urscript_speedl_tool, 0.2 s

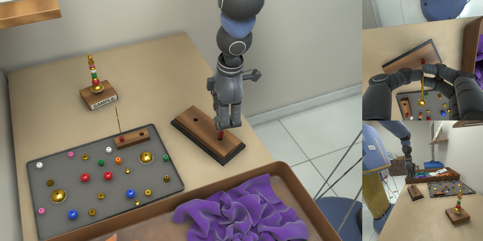R 114 704 629, -1 100 1, 21 1 -98, 0, tips 0 -10 158, 15 7 160, -15 7 159. Base. Camera 820, 1 75 66, 100 -1 0

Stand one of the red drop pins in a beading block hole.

speedl(in_tool([0.001, 0.000, 0.023, 0.00, 0.00, 0.00]), a=5)
rq_move(255)
set_thumb([0.000, 0.000, 0.000])
set_index([0.000, 0.000, 0.000])
set_middle([0.000, 0.000, 0.000])
set_base([0.000, 0.000, 0.00])
